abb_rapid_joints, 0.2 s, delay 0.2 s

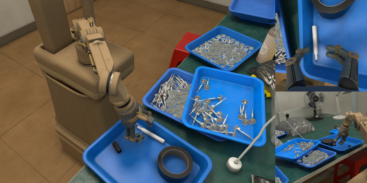R joints 35 63 35 -2 86 27, 495 -199 40, 35 20 -91, 1 -98 -21, 36, tips 0 -33 118, 10 17 109, -10 17 109. Torso joints 280. Camera 719 -547 642, -41 57 -71, 81 58 0
MoveAbsJ [34.5,62.8,35.4,-2.4,85.6,26.8], vmax, fine, tool0;
g_MoveTo 36.3;
Set_thumb [0.0,-33.5,118.0];
Set_index [9.7,17.3,109.1];
Set_middle [-9.7,17.3,109.4];
Set_torso [279.9];

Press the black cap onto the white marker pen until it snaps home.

MoveAbsJ [34.5,62.3,37.3,-4.9,87.2,26.5], vmax, fine, tool0;
g_MoveTo 36.2;
Set_thumb [0.0,-33.2,117.8];
Set_index [9.7,17.1,108.6];
Set_middle [-9.7,16.6,109.3];
